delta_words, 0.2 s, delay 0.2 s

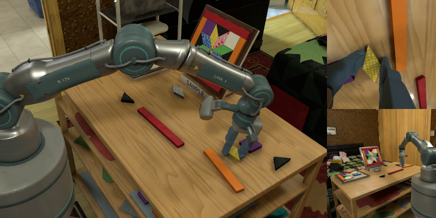R 223 820 845, -23 97 1, -97 -23 2, 38. Base. Camera 840, 1 61 79, 100 -2 0

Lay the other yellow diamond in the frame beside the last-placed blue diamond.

R left 1 up 13 away 1 tipaway 0 close 4 B500500500
